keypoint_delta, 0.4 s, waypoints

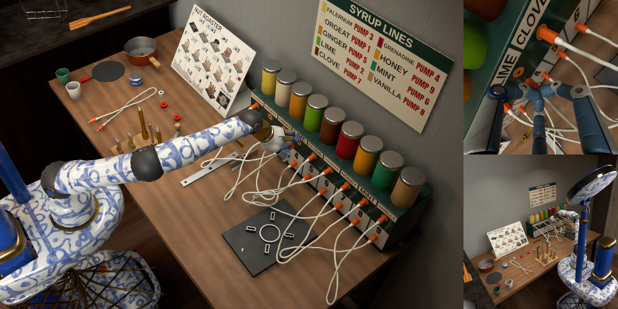R 182 1164 1020, 52 81 27, -62 57 -53, 1, tips 0 -8 129, 8 2 135, -9 2 135. Base. Camera 1324, 0 76 65, 100 0 0

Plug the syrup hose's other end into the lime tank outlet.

R512495507501500503493507495t500510494i476489478m523490479 B500500500
